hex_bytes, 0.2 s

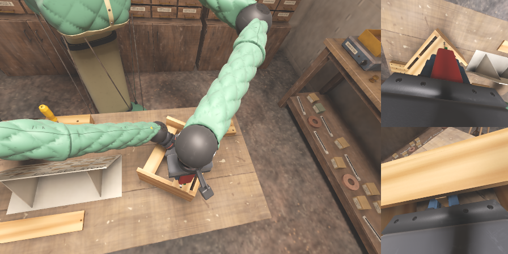R 110 789 306, 76 58 -30, -37 0 -93, 16. L 57 555 164, 0 100 1, -98 0 -19, 42. Base. Camera 868, 11 85 51, 99 -13 0

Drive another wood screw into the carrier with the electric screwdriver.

800800800800800800FF38027FA7FF800800800B58800800800
